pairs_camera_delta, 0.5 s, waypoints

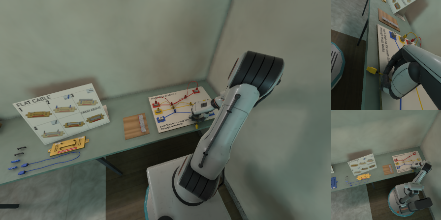R 234 79 914, 0 61 79, -98 -14 11, 0, tips 25 57 155, 27 74 157, 9 61 99, -14 57 89, -30 56 80. Base. Camera 1580, 0 -62 -78

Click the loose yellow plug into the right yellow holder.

position x=+15 y=-36 z=-12 rotation rx=-4.5 ry=+11.0 rz=+1.4 thumb thumb_x=+0 thumb_y=+8 thumb_z=-4 index index_x=+1 index_y=-7 index_z=-3 middle middle_x=+0 middle_y=+0 middle_z=-8 ring ring_x=+0 ring_y=+1 ring_z=-8 little little_x=+0 little_y=+2 little_z=-6 | base forward=+0 left=+0 turn_left=+0.0
